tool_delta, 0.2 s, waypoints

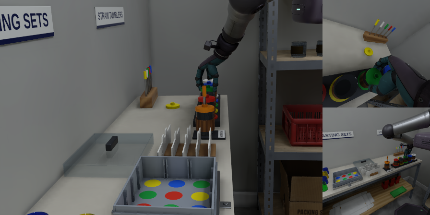R 164 293 1404, 0 100 -2, -64 2 77, 49, tips 15 14 124, 25 77 125, 6 78 124, -10 43 56, -22 41 51. Base. Camera 385, -1 25 97, 100 5 0

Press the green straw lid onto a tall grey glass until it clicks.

R500499513501500499484t506555476i496472492m500474491r500500500l500500500 B500500500
